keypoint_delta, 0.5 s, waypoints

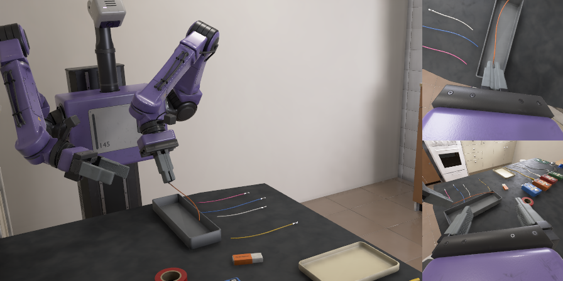R -242 345 992, 92 33 -20, -13 -22 -97, 94. L -136 409 1124, 27 86 -44, -85 0 -53, 3. Camera 503, -1 27 96, 100 6 0

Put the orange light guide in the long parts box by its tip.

R500500500 L500544494507500503499500499
